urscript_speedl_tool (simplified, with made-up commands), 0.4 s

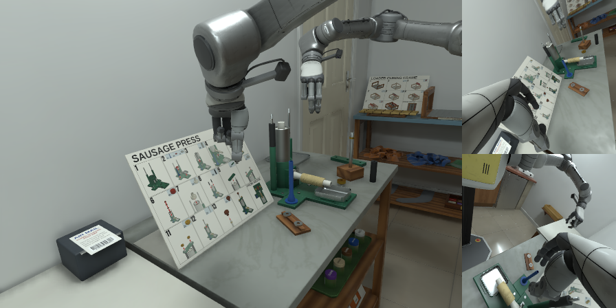R 260 158 957, -1 100 -3, -31 -3 -95, 41, tips 14 22 134, 26 79 135, 7 80 135, -11 43 71. L -2 180 564, 0 100 0, 10 0 -100, 20, tips 16 -25 122, 17 -76 123, 7 -47 80, -11 -43 71. Base. Camera 1202, -2 30 96, 100 7 0

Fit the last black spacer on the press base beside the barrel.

right: speedl(in_tool([0.175, -0.090, 0.097, 0.02, -0.01, -0.12]), a=5)
right: rq_move(154)
right: set_thumb([0.000, 0.000, 0.000])
right: set_index([0.000, 0.000, 0.000])
right: set_middle([0.000, 0.000, 0.000])
right: set_ring([0.000, 0.000, 0.000])
left: speedl(in_tool([0.000, 0.000, 0.000, 0.00, 0.00, 0.00]), a=5)
left: rq_move(207)
left: set_thumb([0.000, 0.000, 0.000])
left: set_index([0.000, 0.000, 0.000])
left: set_middle([0.000, 0.000, 0.000])
left: set_ring([0.000, 0.000, 0.000])
set_base([0.000, 0.000, 0.000])
